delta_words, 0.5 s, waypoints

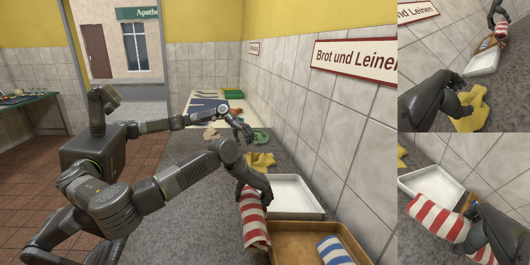R 166 469 499, 0 100 0, 100 0 1, 61, tips 18 -2 124, 21 74 126, 4 73 126, -13 71 121, -28 69 109. L 230 493 946, 25 91 -35, -53 42 73, 50, tips 15 -14 125, 21 -80 126, 4 -79 126, -13 -80 121, -28 -82 109. Base. Camera 604, -1 41 91, 100 3 0

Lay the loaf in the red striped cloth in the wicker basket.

R up 1 away 1 tipaway 0 close 15t498517501i500491499m501494498r500497500l500500500 L away 1 tipaway 0 open 1t500500500i500500500m500500500r500500500l500500500 B503490500
